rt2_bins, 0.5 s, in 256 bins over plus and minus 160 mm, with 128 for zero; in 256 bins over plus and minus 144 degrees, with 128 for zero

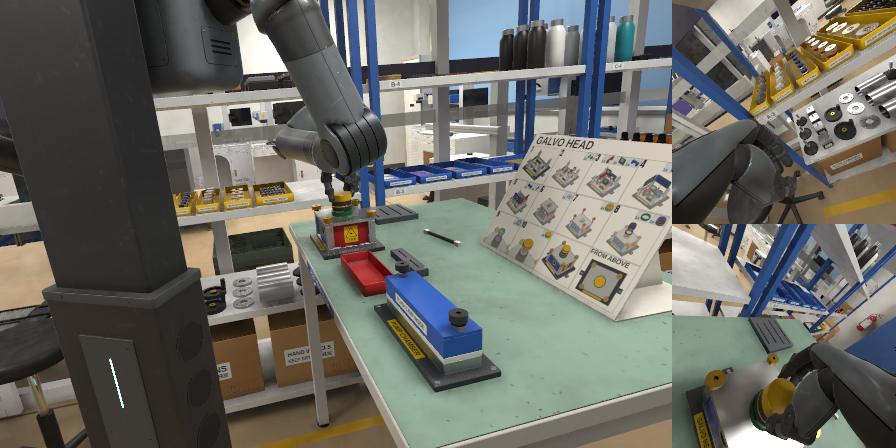R 467 -185 144, 2 0 -100, 88 -48 2, 46, tips 16 14 123, 26 76 124, 6 77 124, -14 43 56. L 298 376 88, 0 -1 -100, -71 -70 1, 12, tips 16 -32 123, 25 -61 124, 6 -61 125, -13 -40 67. Base. Camera -589 -522 377, 91 31 -28, 30 -95 -8

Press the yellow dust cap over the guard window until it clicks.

0 128 128 141 128 128 128 171 126 119 133 128 132 129 128 133 130 128 128 128 128 128 128 128 128 128 222 128 128 128 128 128 128 128 128 128 128 128 128 128 128 128
